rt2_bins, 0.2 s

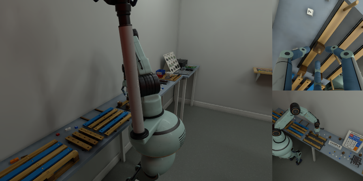R 359 -357 870, 0 -2 -100, -100 -4 0, 49, tips 0 -33 147, 28 16 147, -28 16 147. Base. Camera -400 737 1433, 49 -79 -37, -86 -52 -2

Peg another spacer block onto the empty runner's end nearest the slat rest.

0 129 146 145 128 130 150 165 128 128 128 128 128 128 128 128 128 128 128 128
